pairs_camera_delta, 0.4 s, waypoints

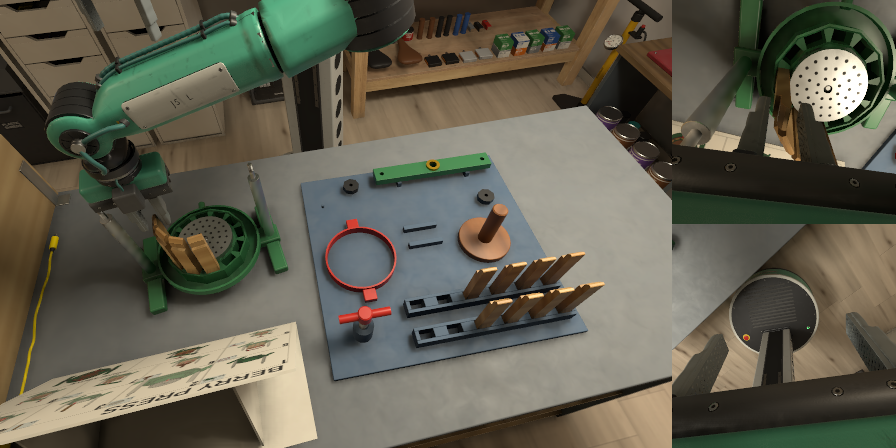R -372 -347 674, 2 56 83, -95 -24 18, 110. L -305 -7 641, 1 57 82, 94 -30 19, 26. Base. Camera 684, -2 -56 -83

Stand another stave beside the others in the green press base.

R: position x=+0 y=+0 z=+0 rotation rx=+0.0 ry=+0.0 rz=+0.0 | L: position x=+0 y=-9 z=-16 rotation rx=+0.4 ry=+0.3 rz=-0.2 | base forward=+0 left=+0 turn_left=+0.0
